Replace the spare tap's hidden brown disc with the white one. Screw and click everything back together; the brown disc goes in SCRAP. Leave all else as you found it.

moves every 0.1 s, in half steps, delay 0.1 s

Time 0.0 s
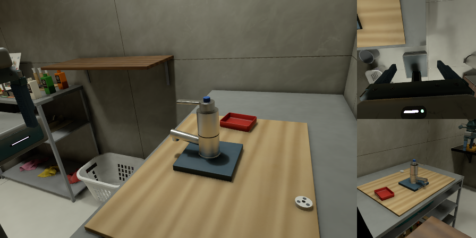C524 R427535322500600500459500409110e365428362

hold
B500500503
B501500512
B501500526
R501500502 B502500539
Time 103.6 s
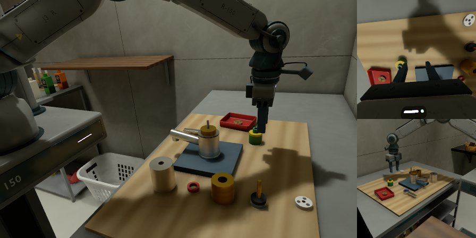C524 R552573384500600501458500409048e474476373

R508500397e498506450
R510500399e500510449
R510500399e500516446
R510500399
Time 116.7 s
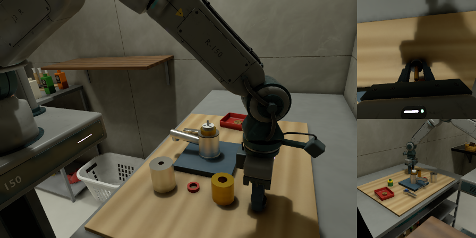C524 R534593340500600500458500409031e470475348

R498500501500500500490
R500500500502500499490
hold
R500500500500500500500
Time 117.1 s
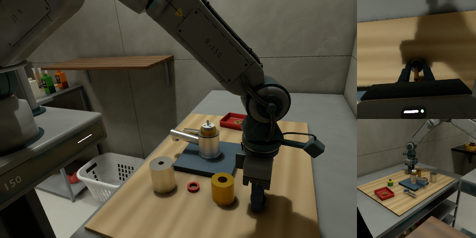C524 R534593340500600500458500409031e470475348

hold
hold
hold
R500486500
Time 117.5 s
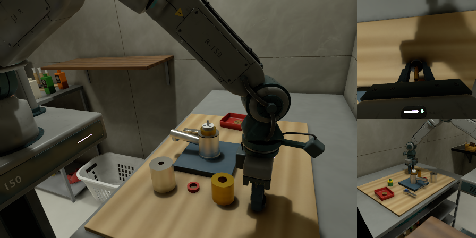C524 R534593340500600500458500409031e470475348

R500468500
R500446500
R498432501
R496422512
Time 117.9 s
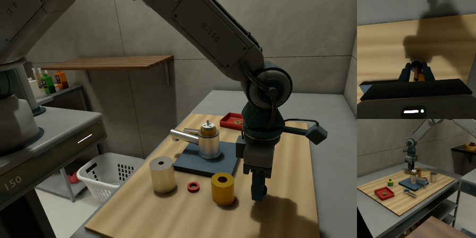C524 R534584340500600500458500409031e468471348

R488422526
R478432548
R470446567
R467456578
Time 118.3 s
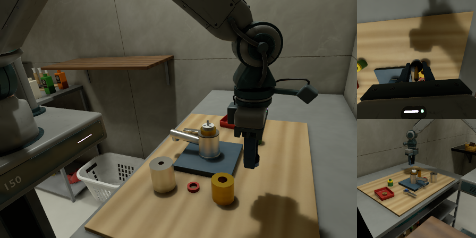C524 R530569348500600500458500409031e461460352

R465462582
R464468577
R468476568
R473484556
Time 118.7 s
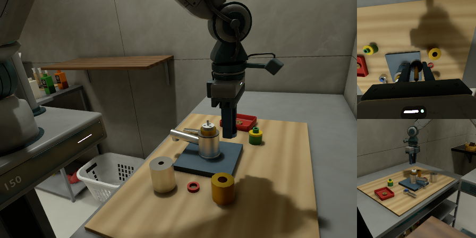C524 R524562363500600500458500409031e454450361

R478490548
R480494545
R480496545
R480500545
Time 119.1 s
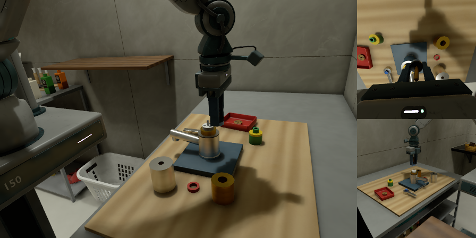C524 R518559376500600500458500409031e450446367

R480502545
R485500537
R489500528
R492500514
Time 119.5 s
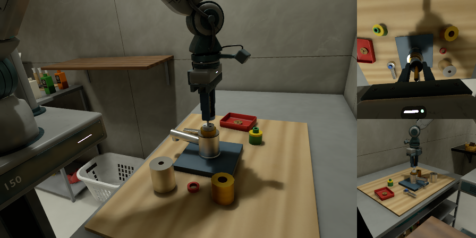C524 R514559384500600500458500409031e449444371

hold
hold
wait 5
R500502500
R500506500
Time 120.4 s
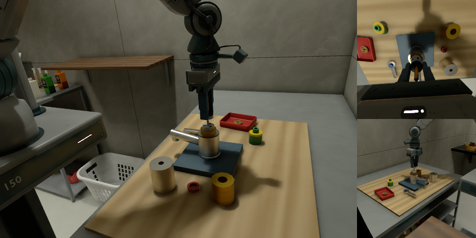C524 R514560385500600500458500409031e448444372

R500508500
R500510500
R500510500
R500510500
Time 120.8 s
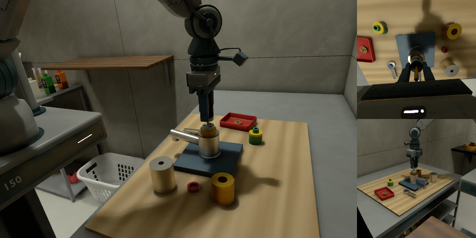C524 R514561386500600500458500409031e449445372

R500510500
R500510500
R499510498
R499510498
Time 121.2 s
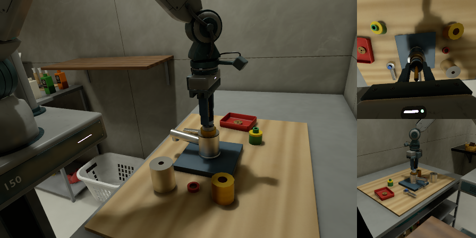C524 R514563386500600500458500409031e450446372

R500510500
R500510500
R500510500
R500500500
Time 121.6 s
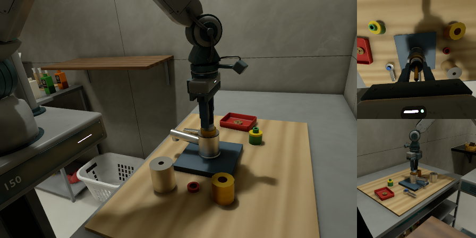C524 R514566385500600500458500409031e451447372

hold
hold
hold
hold
